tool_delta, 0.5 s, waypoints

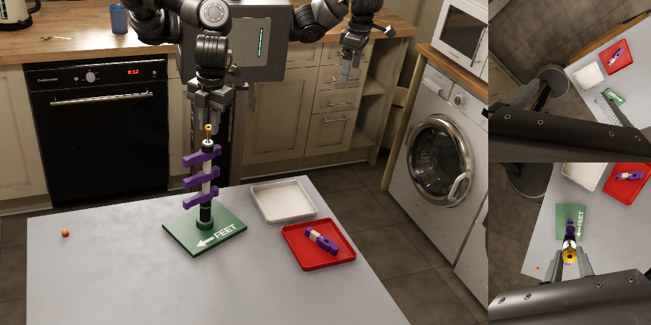R -41 692 1106, 0 100 0, 84 0 -54, 25. L 353 622 1345, 0 100 0, -44 0 -90, 110. Camera 1050, 4 58 81, 100 -7 0

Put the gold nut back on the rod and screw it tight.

R500499526500500500475 L500501500
